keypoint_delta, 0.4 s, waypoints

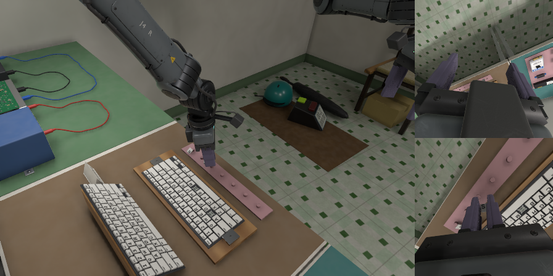R 16 533 560, 17 99 0, -1 0 -100, 15. L 432 321 524, -7 100 -7, 0 -7 -100, 94. Base. Camera 569, 1 63 77, 100 -2 0

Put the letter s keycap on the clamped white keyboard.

R493501475529495461501495477 L500500500 B500500500
